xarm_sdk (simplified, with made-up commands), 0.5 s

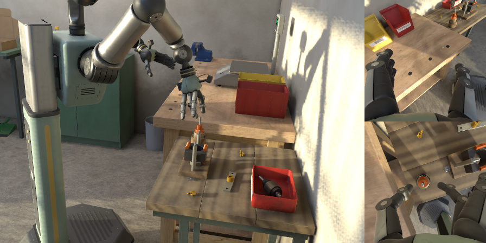R 408 -409 148, 19 -33 -92, -83 -56 3, 52, tips 0 -36 145, 23 102 129, 0 34 146, -23 102 129. L 494 78 205, 29 -83 -48, -95 -19 -25, 126, tips 0 76 145, 23 -74 147, 0 -74 147, -23 -74 147. Camera -352 -1507 621, 49 79 -36, 86 -51 5
right.set_servo_cartesian([408.0, -409.4, 148.2, 178.0, -22.4, -55.0])
right.set_gripper_position(352)
right.move_thumb(0.0, -35.8, 144.6)
right.move_index(23.0, 102.4, 129.3)
right.move_middle(0.0, 34.2, 146.3)
right.move_ring(-23.0, 102.0, 129.4)
left.set_servo_cartesian([493.8, 78.1, 205.0, -153.0, -57.3, -101.9])
left.set_gripper_position(850)
left.move_thumb(0.0, 75.8, 144.9)
left.move_index(23.0, -74.1, 146.5)
left.move_middle(0.0, -74.1, 146.5)
left.move_ring(-23.0, -74.1, 146.5)

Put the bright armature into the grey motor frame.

right.set_servo_cartesian([410.6, -408.0, 137.5, 178.0, -22.4, -55.0])
right.set_gripper_position(295)
right.move_thumb(0.0, -30.8, 144.6)
right.move_index(23.0, 102.7, 129.1)
right.move_middle(0.0, 29.2, 146.3)
right.move_ring(-23.0, 102.3, 129.1)
left.set_servo_cartesian([493.8, 78.1, 205.0, -153.0, -57.3, -101.8])
